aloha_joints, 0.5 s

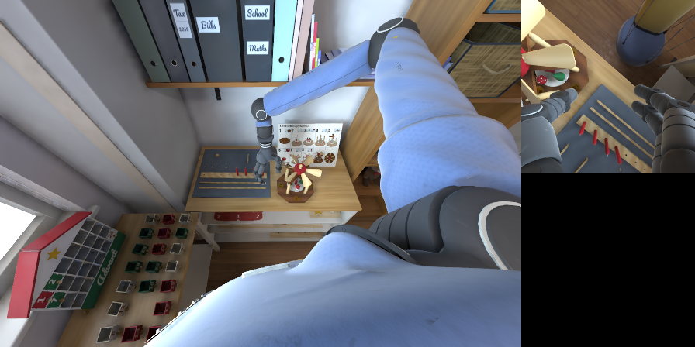R joints 97 42 -126 108 -65 9 48, 608 -290 227, -27 0 -96, -24 97 7, 95, tips 0 -65 177, 15 53 178, -15 53 178. Torso joints 931. Base. Head -23 53. Camera 126 -37 978, 55 -23 -80, -39 -92 0
[1.687, 0.740, -2.207, 1.885, -1.139, 0.161, 0.835, 0.63, 0.000, -0.065, 0.177, 0.015, 0.053, 0.178, -0.015, 0.053, 0.178, 0.931, 0.000, 0.000, 0.000, -0.403, 0.926]

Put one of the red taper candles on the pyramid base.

[1.642, 0.730, -2.185, 1.851, -1.081, 0.135, 0.401, 0.38, 0.000, -0.047, 0.177, 0.015, 0.031, 0.178, -0.015, 0.031, 0.178, 0.929, 0.000, 0.000, 0.000, -0.401, 0.925]
